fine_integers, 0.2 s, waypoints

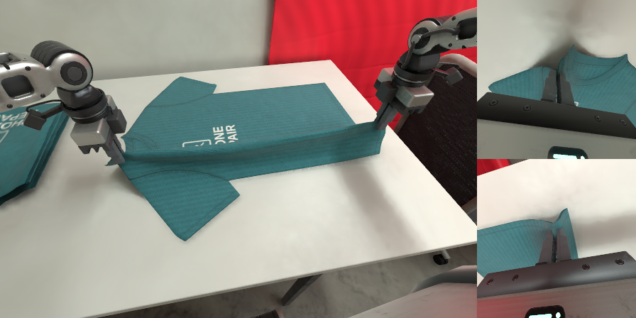R 437 -484 891, 0 0 -100, -99 11 0, 4. L 504 142 891, 0 0 -100, 99 -11 0, 4. Base. Head -16 50. Camera 114 -21 1275, 62 -18 -77, -28 -96 0
43655,-48405,89118,20913,-23415,-45,412,50422,14249,89069,23411,20937,-15,419,0,0,0,-2799,8739

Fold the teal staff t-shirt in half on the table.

44672,-48489,91618,20909,-23409,-40,262,51437,14164,91569,23413,20940,6,364,0,0,2,-2797,8743
